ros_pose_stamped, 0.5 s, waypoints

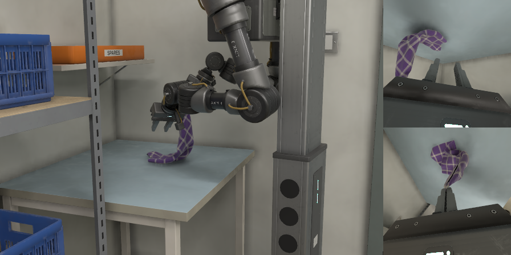R 357 -74 998, 43 28 -86, -85 -21 -49, 2. L 378 84 944, 62 -39 -68, 62 78 12, 36. Base. Camera -532 1389 1236, 50 -85 -18, -86 -51 -1
right_pose: {position: {x: 0.3573, y: -0.0739, z: 0.9980}, orientation: {x: -0.771, y: 0.578, z: -0.090, w: 0.250}}
right_gripper: {position: 0.0018}
left_pose: {position: {x: 0.3778, y: 0.0843, z: 0.9440}, orientation: {x: 0.324, y: 0.858, z: -0.077, w: 0.390}}
left_gripper: {position: 0.0362}
base: {forward: 0.0000, left: 0.0000, turn_left: 0.000}

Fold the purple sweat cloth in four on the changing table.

right_pose: {position: {x: 0.3309, y: -0.0712, z: 0.9693}, orientation: {x: -0.662, y: 0.708, z: -0.046, w: 0.242}}
right_gripper: {position: 0.0008}
left_pose: {position: {x: 0.3766, y: 0.0905, z: 0.9450}, orientation: {x: 0.323, y: 0.858, z: -0.080, w: 0.392}}
base: {forward: 0.0001, left: 0.0000, turn_left: 0.000}
